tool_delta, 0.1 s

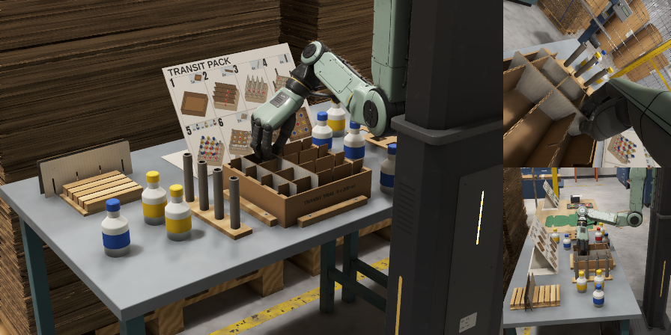R 33 689 1680, -16 98 12, -79 -5 -62, 0, tips 20 47 148, 31 65 149, 8 64 150, -13 52 68. Base. Camera 780, -1 39 92, 100 2 0

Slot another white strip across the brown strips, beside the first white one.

R501500506500500500500t501514495i499494498m499493497r500500500 B500500500
